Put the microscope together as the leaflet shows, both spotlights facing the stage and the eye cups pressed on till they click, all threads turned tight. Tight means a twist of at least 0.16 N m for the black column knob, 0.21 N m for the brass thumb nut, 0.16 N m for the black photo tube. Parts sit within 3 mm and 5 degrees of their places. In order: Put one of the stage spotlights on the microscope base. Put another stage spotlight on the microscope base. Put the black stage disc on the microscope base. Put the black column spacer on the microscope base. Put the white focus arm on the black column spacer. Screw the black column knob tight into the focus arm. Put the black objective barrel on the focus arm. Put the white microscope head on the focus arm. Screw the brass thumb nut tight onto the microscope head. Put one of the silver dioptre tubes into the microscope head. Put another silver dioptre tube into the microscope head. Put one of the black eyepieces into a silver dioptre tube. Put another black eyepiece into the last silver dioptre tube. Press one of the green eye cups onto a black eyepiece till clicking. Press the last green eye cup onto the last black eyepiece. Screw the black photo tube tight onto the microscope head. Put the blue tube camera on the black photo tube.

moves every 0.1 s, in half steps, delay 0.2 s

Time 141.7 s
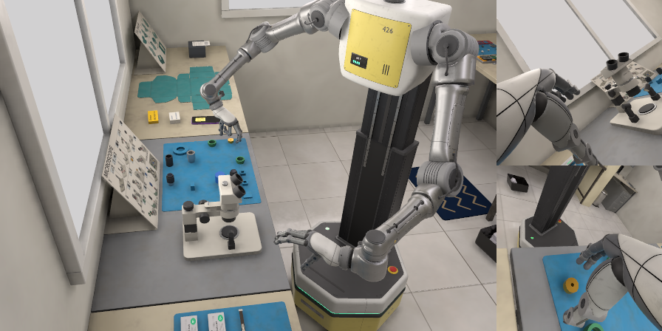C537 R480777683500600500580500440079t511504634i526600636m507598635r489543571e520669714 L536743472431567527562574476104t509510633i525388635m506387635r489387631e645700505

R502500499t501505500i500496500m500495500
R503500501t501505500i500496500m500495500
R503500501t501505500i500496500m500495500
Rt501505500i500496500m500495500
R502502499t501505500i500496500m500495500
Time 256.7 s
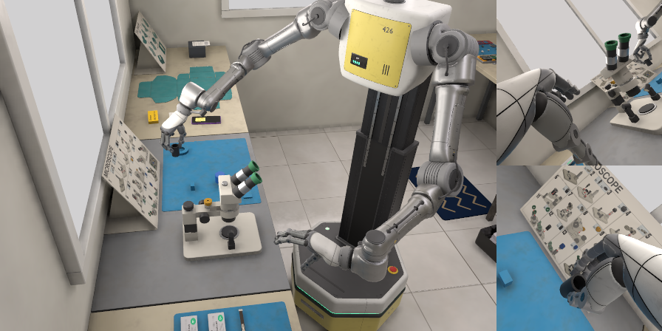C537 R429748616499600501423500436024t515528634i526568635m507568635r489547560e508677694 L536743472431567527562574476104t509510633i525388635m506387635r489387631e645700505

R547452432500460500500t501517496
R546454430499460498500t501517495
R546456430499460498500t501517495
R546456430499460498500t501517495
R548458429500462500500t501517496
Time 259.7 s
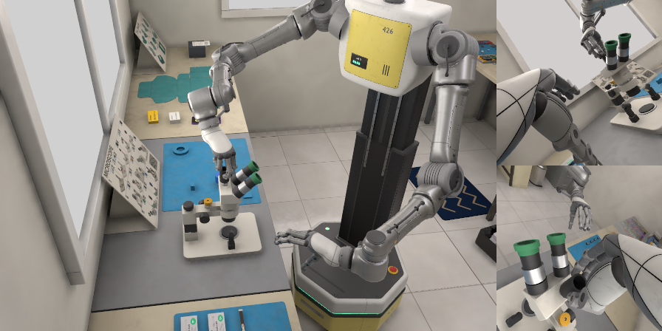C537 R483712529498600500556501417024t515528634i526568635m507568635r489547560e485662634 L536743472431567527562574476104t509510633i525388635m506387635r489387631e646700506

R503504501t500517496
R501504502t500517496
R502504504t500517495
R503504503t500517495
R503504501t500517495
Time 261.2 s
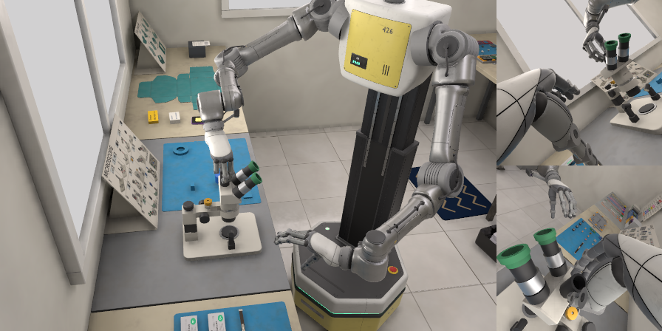C537 R483716528499600501527501404024t515528634i526568635m507568635r489547560e487668638 L536743472431567527562574476104t509510633i525388635m506387635r489387631e646700506

R503498501498538501500t500518495
R503498501498534501500t500518495e512520497
R503498501500522500500t500517495
Rt500517496
Rt500518495
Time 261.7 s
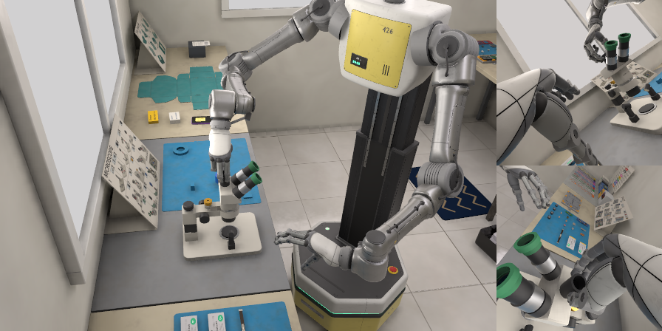C537 R483716529499600500491500400024t515528634i526568635m507568635r489547560e491675641 L536743472431567527562574476104t509510633i525388635m506387635r489387631e646700506

Rt500518496
Rt500513497i498493498m500495498
R503496501t500504499i499498499m500498499
Rt500499500i500501500m500501500
R503496503
R505494507499500503500i501501500m500501500
R505496517t500499500i500501500m500501500
R501498528t500497500i500503500m500502500
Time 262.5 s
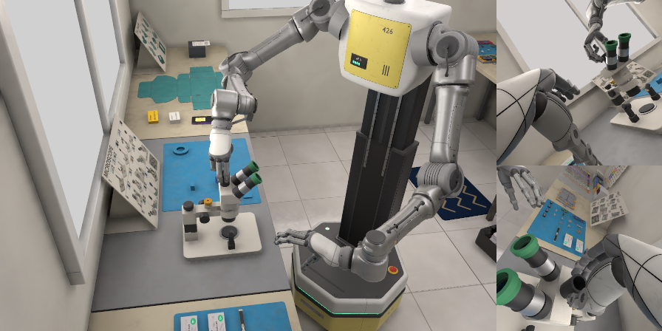C537 R483716528499600501489501401028t514526634i526570635m507569635r489547560e491675641 L536743472431567527562574476104t509510633i525388635m506387635r489387631e646700506

R478498531i500503500m500502499
R457500523t500498500i499500499
R463502479t500501500m500498498
R489502437i498492498
R523500453i499498499m500501500r500499503
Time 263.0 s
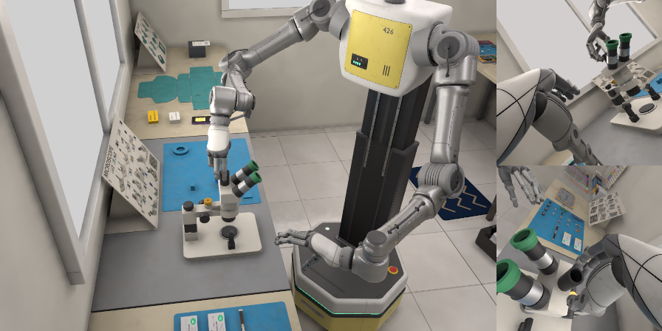C537 R478715532498600500489500401038t514523634i527580636m507574635r489547560e489673643 L536743472430567527562575476104t509510633i525388635m506387635r489387631e646700506

R547498493i500501500m500503500r500499505
R560498498r500499505
R562498487t501508500i500502501r500498504
R549498518t502510499
R528500560t502512499
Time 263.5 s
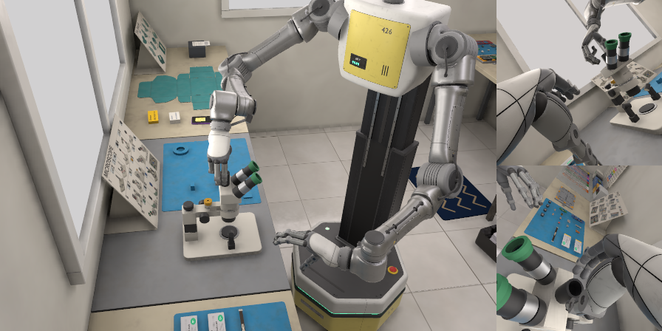C537 R485715525498600500489500401044t513516635i526576635m507577635r489546565e492676637 L536743473431567527562574475104t509510633i525388635m506387635r489387631e646700506

R485502552t501503499r500499502
R450500521t500499500m500500501r500499503
R433500511m499498500
R437500510m498494500
R461498475t500499500m499495499
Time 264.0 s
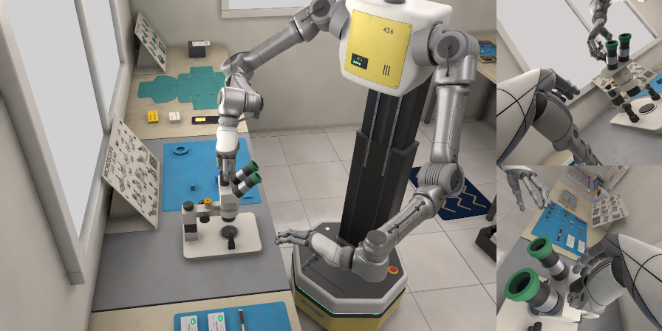C537 R484715532498600500490500401037t515526634i526577636m508582636r489543569e490674645 L536743472430567527562574476104t509510633i525388635m506387635r489387631e646700506

R493498438i499494499m500499500
R526498454r500500501
R547498493i500499500
R558498497i500501500m500501500
R560498487t501508500i500501500
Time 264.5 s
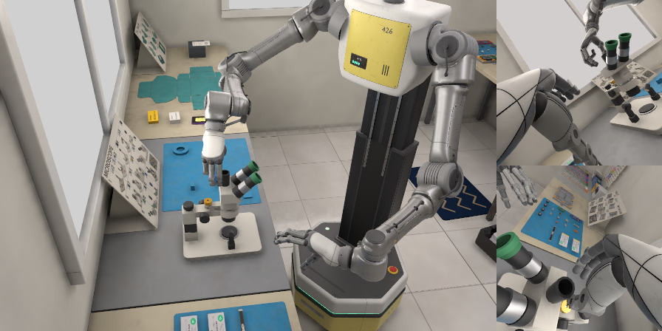C537 R479716525498600501489501401039t514520634i525576635m507576635r489543570e490674638 L536743472431567527562574476104t509510633i525388635m506387635r489387631e645700506

R547498519t502511499
R528500560t502512499
R488502553t501503500
R453500522t500499500r500500501
R433498511t500497500
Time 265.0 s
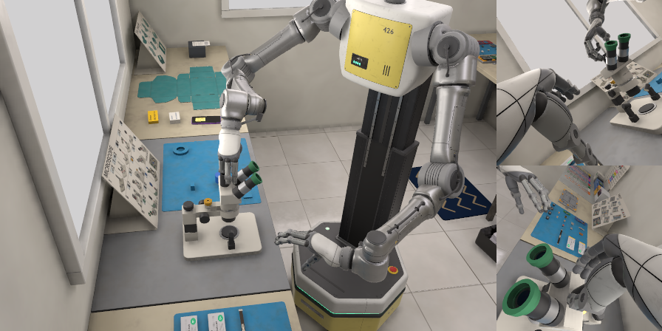C537 R490716531498600500489500401034t515527634i525577635m507577636r489543571e492677645 L536743472430567527562575476104t509510633i525388635m506387635r489387631e646700505

R435498510m499494499
R460500473t500499500i499496500m500495499
R493500438i499493499m500499499
R526498454i500498500
R547498493m500501500
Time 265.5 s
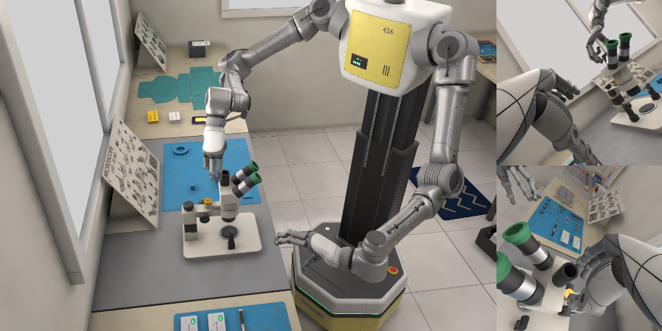C537 R477716529499600500489500401036t514525634i526577636m507576635r489543571e490673639 L536743472431567527562574476104t509510633i525388635m506387635r489387631e646700506

R558498497i500501500
R560496487t501508500
R547498519t502511499
R528500560t502512499
R488500553t501503499
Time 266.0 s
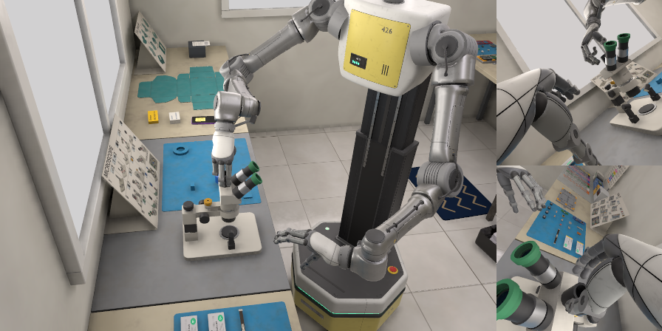C537 R487716525498600500489500401043t513517635i526576635m507577635r489543571e492676637 L536742473431567527562574475104t509510633i525388635m506387635r489387631e646700506

R453498522t500499500
R433500511
R435500510t500498500m499494499
R459498474m499494499
R491498439t500499500i499493499m500499500
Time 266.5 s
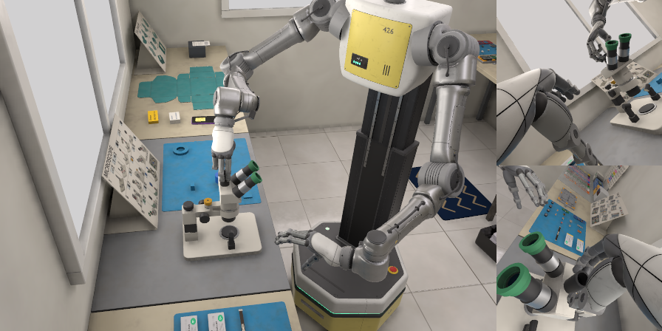C537 R481716532498600500490500401038t515526634i527582636m507578635r489543571e490674645 L536743472431567527562574476104t509510633i525388635m506387635r489387631e646700506

R526498454i500498500
R547498493
R558498497m500501500
R560498487t501508500
R547498519t502511499e506510515
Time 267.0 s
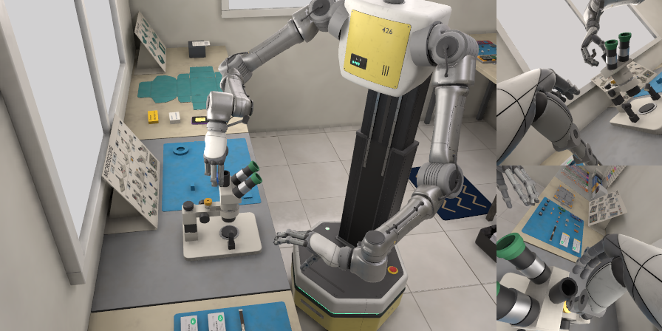C537 R482716526498600501489501401043t513517634i526576635m507576635r489543571e491675638 L535743472431567527562574476104t509510633i525388635m506387635r489387631e646700506

R528500560t502512499e498504557
R488500553t500503500e493492549
R456500519t500499500
R459500489
R480500478t500498500m499494499
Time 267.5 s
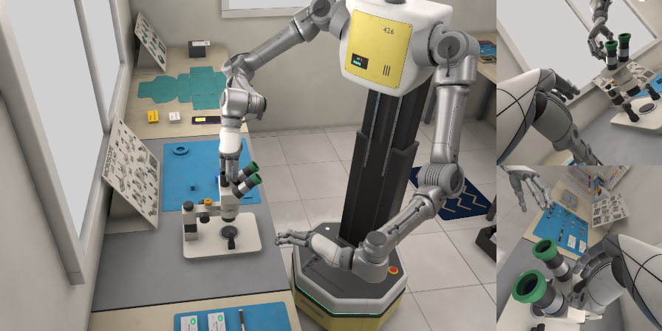C537 R488716532498600500489500401035t515527634i526576635m508580636r489543571e491675644 L537743472430567527562575476104t509510633i525388635m506387635r489387631e645700506

R497498484
Rm500499500
hold
Rm500501500
hold
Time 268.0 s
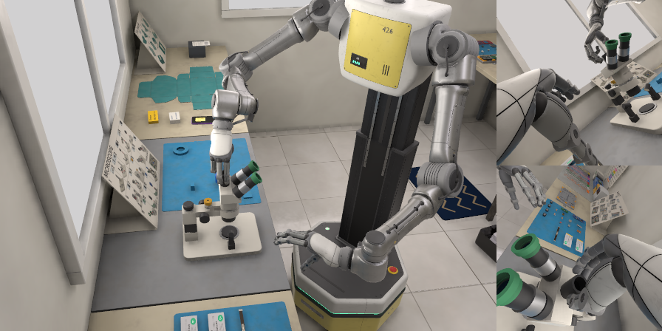C537 R484716529498600501489500401035t514525634i526576635m507576635r489543571e491675642 L536743472431567527562574476104t509510633i525388635m506387635r489387631e645700506

hold
R500500500
R499500503
hold
hold
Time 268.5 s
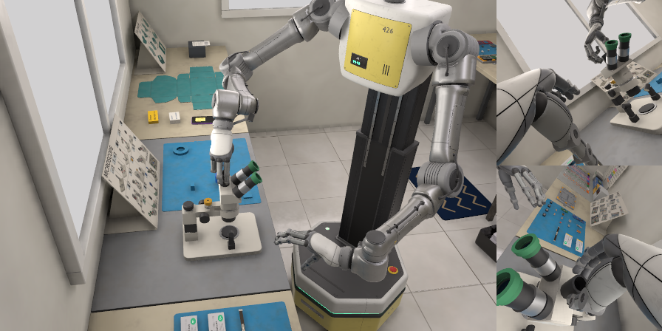C537 R484716529498600501489500401036t514525634i526576635m507577635r489543571e491675641 L536743472431567527562574476104t509510633i525388635m506387635r489387631e645700506

hold
R503498516
R499498529498500501500
R477498532
R457498521
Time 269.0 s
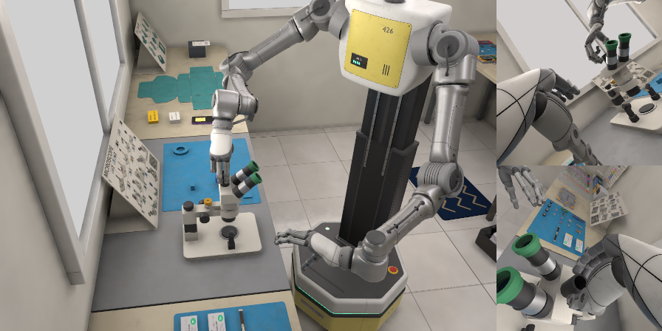C537 R484716530498600501489500401036t514525634i526576635m507577635r489543571e491675643 L536743472431567527562574476104t509510633i525388635m506387635r489387631e645700506

R464498476
R490500437i498491499
R523500453
R547498493i499500500
R558496497i500501500
